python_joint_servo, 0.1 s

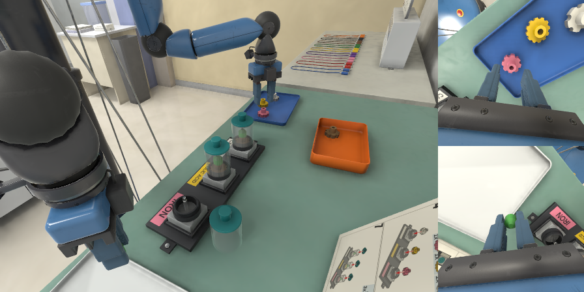R joints 14 -10 118 0 -108 -56, 356 -284 111, 0 1 -100, -66 75 0, 20. L joints 21 -1 100 0 -100 -71, 409 344 65, 0 0 -100, 77 64 0, 38. Torso joints 831. Base. Camera 574 -387 403, -35 74 -58, 92 39 -7
right.servo_j([0.248, -0.182, 2.067, 0.005, -1.887, -0.974])
right.gripper.move(0.020)
left.servo_j([0.374, -0.011, 1.752, 0.001, -1.738, -1.246])
left.gripper.move(0.038)
torso.move(0.831)
base.move(0.000, 0.000, 0.000)

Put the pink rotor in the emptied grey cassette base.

right.servo_j([0.248, -0.183, 2.069, 0.005, -1.887, -0.974])
right.gripper.move(0.000)
left.servo_j([0.374, -0.012, 1.727, 0.000, -1.714, -1.245])
